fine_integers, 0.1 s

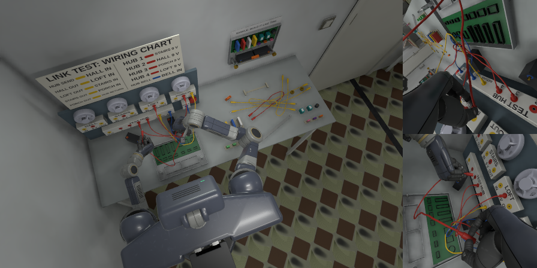R 469 -69 250, -13 -13 -98, 70 69 -18, 0, tips 18 35 106, 19 56 108, 7 45 63, -10 43 56, -22 42 51. L 552 145 188, 98 -2 -19, 11 87 48, 0, tips 15 -37 125, 16 -54 126, 7 -45 64, -10 -43 56, -22 -42 51. Base. Camera -16 -25 1474, 34 -10 -93, -35 -94 -3
46869,-6930,25026,-11757,-28246,2588,1,1784,3537,10614,1852,5584,10832,658,4491,6286,-1048,4314,5606,-2196,4177,5050,55165,14503,18825,4598,17179,3562,0,1511,-3666,12457,1624,-5404,12565,659,-4487,6372,-1014,-4301,5618,-2186,-4152,5138,0,0,0

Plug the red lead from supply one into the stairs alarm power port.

48979,-2715,22387,-11788,-28295,2465,27,1886,4697,9963,2151,4286,9936,656,4443,6355,-1069,4339,5597,-2158,4179,5047,54890,19015,15564,2894,18193,2402,47,1601,-4471,12232,1800,-4501,12226,658,-4490,6366,-1026,-4328,5598,-2120,-4066,5204,-2,0,-2
